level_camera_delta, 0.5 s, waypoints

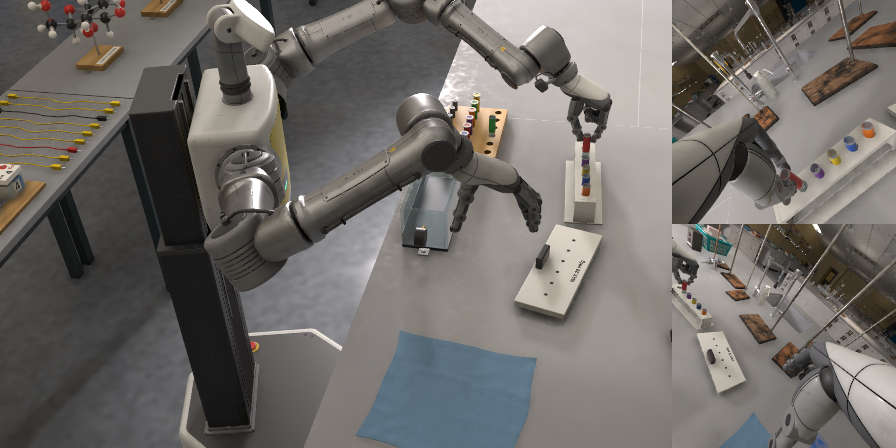R 176 880 1114, 0 100 0, 100 0 1, 104, tips 9 -10 133, 25 112 135, 7 113 135, -11 113 131. L 467 1068 1627, 1 100 0, -96 1 28, 4, tips 16 -36 134, 17 -62 136, 7 -48 68, -11 -46 60. Base. Camera 1184, -6 61 79, 100 9 0

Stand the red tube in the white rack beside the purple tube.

R500500500 L500536501500500500496t501486496i502514495m500500500r500501501 B500500500
